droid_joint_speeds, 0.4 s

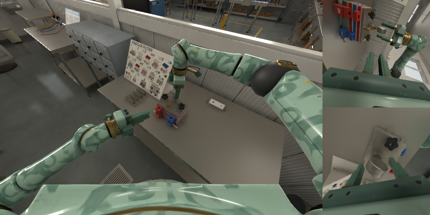R joints 88 16 -90 69 -128 105 114, 544 -82 183, 0 0 -100, -100 6 0, 68. L joints 6 46 -36 135 -147 25 -93, 374 64 212, 56 -81 -18, 18 -9 98, 13. Torso joints 412. Base. Head 0 52. Camera 118 0 592, 61 0 -79, 0 -100 0

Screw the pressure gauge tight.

[0.10, -0.01, -0.18, -0.01, 0.21, -0.14, -2.06, 0.38, 0.00, 0.00, -0.01, -0.01, 0.01, -0.01, 0.00, 0.88, 0.003, 0.000, 0.000, 0.000, 0.00, 0.00]
